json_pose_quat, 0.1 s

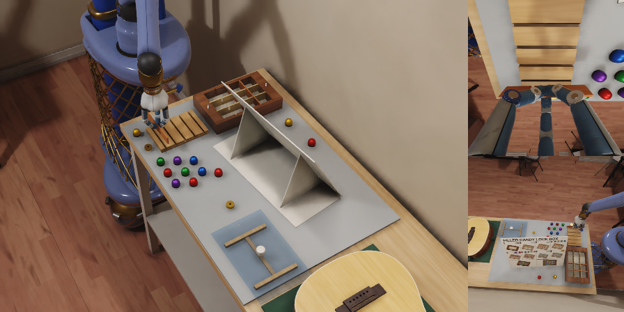R 438 -117 86, 0 0 -100, 86 -51 0, 0, tips 0 -7 145, 5 1 145, -9 5 146. Base. Camera 1756 -648 1441, -57 36 -73, 53 85 0
{"arm": {"position": [0.438, -0.117, 0.086], "rotation": [0.000, -0.870, -0.493, 0.001], "gripper": 0.000, "thumb": [0.000, -0.007, 0.145], "index": [0.005, 0.001, 0.145], "middle": [-0.009, 0.005, 0.146]}, "base": [0.000, 0.000, 0.000]}

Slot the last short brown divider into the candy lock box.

{"arm": {"position": [0.438, -0.103, 0.087], "gripper": 0.030, "thumb": [0.000, 0.015, 0.129], "index": [-0.023, -0.013, 0.119], "middle": [0.023, -0.013, 0.118]}}
